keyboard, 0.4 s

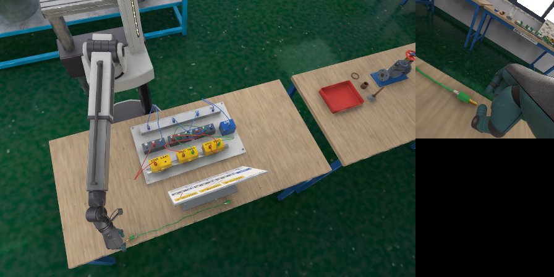R -278 1448 131, 21 98 5, 37 -4 -93, 9, tips 18 28 104, 17 67 106, 6 36 86, -8 31 78, -18 32 71. Base. Camera 2276, 8 90 43, 100 -9 0

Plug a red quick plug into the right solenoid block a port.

> d1 w1 x1
